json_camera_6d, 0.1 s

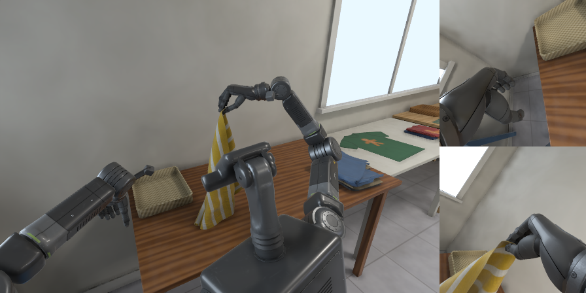R 10 -141 848, -62 64 45, -76 -64 -11, 0, tips 16 37 125, 21 51 126, 4 50 126, -13 47 121, -28 49 109. L -320 230 725, 5 91 42, 74 25 -63, 57, tips 15 -11 124, 21 -83 125, 4 -82 125, -12 -82 122, -28 -85 109. Base. Camera 701, -5 -91 -41
{"right": {"position": [0.010, -0.141, 0.848], "rotation": [-0.219, 0.414, -0.884, -0.756, -0.644, -0.114], "gripper": 0.000, "thumb": [0.016, 0.037, 0.125], "index": [0.021, 0.051, 0.126], "middle": [0.004, 0.050, 0.126], "ring": [-0.013, 0.047, 0.121], "little": [-0.028, 0.049, 0.109]}, "left": {"position": [-0.320, 0.230, 0.725], "rotation": [0.672, -0.338, 0.659, 0.739, 0.250, -0.625], "gripper": 0.057, "thumb": [0.015, -0.011, 0.124], "index": [0.021, -0.083, 0.125], "middle": [0.004, -0.082, 0.125], "ring": [-0.012, -0.082, 0.122], "little": [-0.028, -0.085, 0.109]}, "base": [0.000, 0.000, 0.000]}

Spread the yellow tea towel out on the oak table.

{"right": {"position": [0.013, -0.145, 0.848], "rotation": [-0.212, 0.418, -0.884, -0.757, -0.642, -0.122], "gripper": 0.000, "thumb": [0.022, 0.082, 0.098], "index": [0.018, 0.025, 0.112], "middle": [0.005, 0.035, 0.118], "ring": [-0.013, 0.047, 0.121], "little": [-0.028, 0.049, 0.109]}, "left": {"position": [-0.320, 0.230, 0.724], "rotation": [0.672, -0.340, 0.658, 0.739, 0.250, -0.625], "gripper": 0.057, "thumb": [0.015, -0.011, 0.124], "index": [0.021, -0.083, 0.125], "middle": [0.004, -0.082, 0.126], "ring": [-0.012, -0.082, 0.122], "little": [-0.027, -0.085, 0.110]}, "base": [0.000, 0.000, 0.000]}
